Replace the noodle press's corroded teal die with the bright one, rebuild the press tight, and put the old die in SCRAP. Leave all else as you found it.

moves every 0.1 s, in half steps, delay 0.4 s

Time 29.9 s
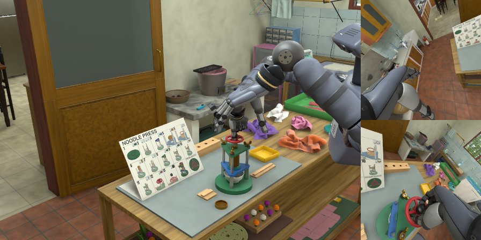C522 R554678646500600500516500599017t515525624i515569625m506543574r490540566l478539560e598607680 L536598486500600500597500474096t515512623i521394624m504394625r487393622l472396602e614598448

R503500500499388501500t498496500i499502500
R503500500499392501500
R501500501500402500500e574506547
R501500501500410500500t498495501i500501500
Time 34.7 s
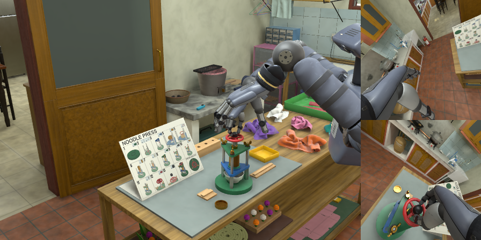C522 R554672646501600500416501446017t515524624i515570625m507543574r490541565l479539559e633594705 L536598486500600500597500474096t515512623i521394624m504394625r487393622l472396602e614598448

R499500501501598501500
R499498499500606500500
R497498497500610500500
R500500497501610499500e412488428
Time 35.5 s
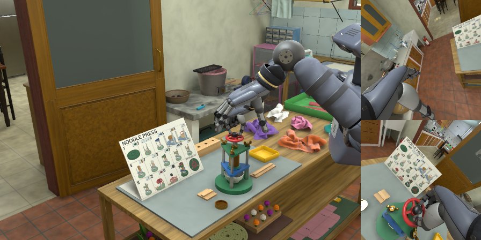C522 R554672646500600499420500561019t515523624i515570625m507544575r490540566l478539559e616602698 L536598486500600500597500474096t515512623i521394624m504394625r487393622l472396602e614598448

R500520500501598499500
R500518500501558499500
R501512501500508500500
R501508504500450500500
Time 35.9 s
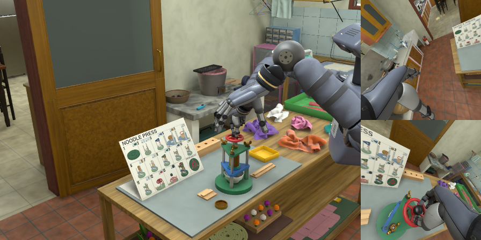C522 R554673646500600500492500600019t515523624i515570625m507544575r490540566l478539559e601601682 L536598486500600500597500474096t515512623i521394624m504394625r487393622l472396602e614598448

R500502503500406500500e529476533
R501502501500390500500
R501502501500388500500i501500501e552478556
R500502500500386500500
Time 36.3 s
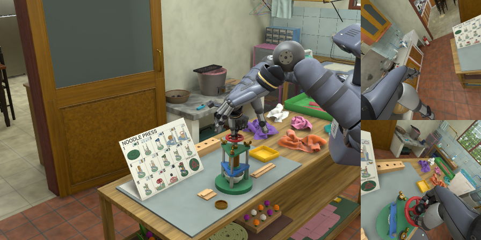C522 R554676646500600500535500594018t515524624i515570625m507544575r490540566l478539559e596606677 L536598486500600500597500474096t515512623i521394624m504394625r487393622l472396602e614598448

R500502500500386500500e575494570
R500502500500386500500t499498501i500501500
R501502499500388500500i500501500e585508563
R501502499500396500500
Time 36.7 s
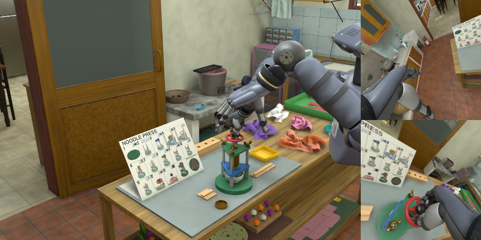C522 R554676646500600500461500592018t516524624i515570625m507544575r490540566l478539559e605601687 L536598486500600500597500474096t515512623i521394624m504394625r487393622l472396602e614598448

R501502499500404503500e564508536
R501502499499416501500
R503502500499430501500t500497501
R501502501499436501500t500496501
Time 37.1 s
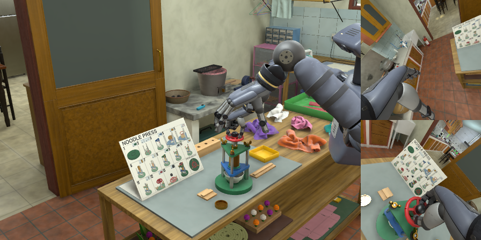C522 R554676646501600500405501532018t515525624i515570626m507544575r490540566l478539559e622601701 L536598486500600500597500474096t515512623i521394624m504394625r487393622l472396602e614598448

R500502500499438501500t500496500
R500502500500438503500t500495500e505542512
R500502500499438501500e498568513
R501502501499436501500e490572506
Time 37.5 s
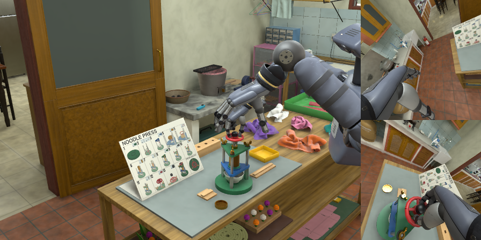C522 R554675646501600500405501470017t515525625i515570626m507544575r490540566l478539559e632602707 L536598486500600500597500474096t515512623i521394624m504394625r487393622l472396602e614598448

R501502501500430500500e482576500
R501502501500416500500t499496500
R501504501500402500500i500501499
R500502500500392500500
